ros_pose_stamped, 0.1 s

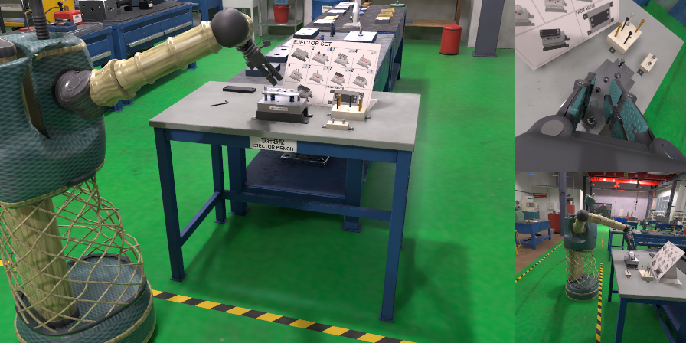R 841 -323 170, 52 -37 -77, -58 -81 0, 26. Base. Camera -621 -1765 706, 62 66 -42, 72 -69 -3
pose: {position: {x: 0.8406, y: -0.3231, z: 0.1698}, orientation: {x: 0.896, y: -0.286, z: 0.324, w: 0.104}}
gripper: {position: 0.0257}
base: {forward: 0.0000, left: 0.0000, turn_left: 0.000}

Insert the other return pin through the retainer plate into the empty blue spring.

pose: {position: {x: 0.8550, y: -0.3385, z: 0.1895}, orientation: {x: 0.896, y: -0.286, z: 0.323, w: 0.104}}
base: {forward: -0.0001, left: 0.0000, turn_left: 0.000}
